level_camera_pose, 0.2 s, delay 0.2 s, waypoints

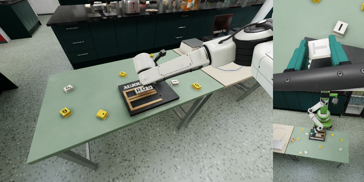R 153 380 518, 56 60 57, 71 0 -70, 43. Base. Head -29 47. Camera 496, 0 73 68, 100 0 0
R538595380556560557571500430043 B500500500 E500500

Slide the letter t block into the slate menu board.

R535597372570560538548500412034
